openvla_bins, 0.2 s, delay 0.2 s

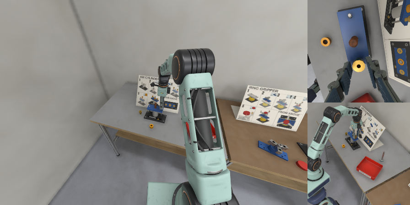R 64 21 808, 1 75 66, 21 -65 73, 34. Base. Camera 717, 0 -75 -67

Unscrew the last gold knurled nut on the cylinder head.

128 128 128 127 108 110 38 128 128 128
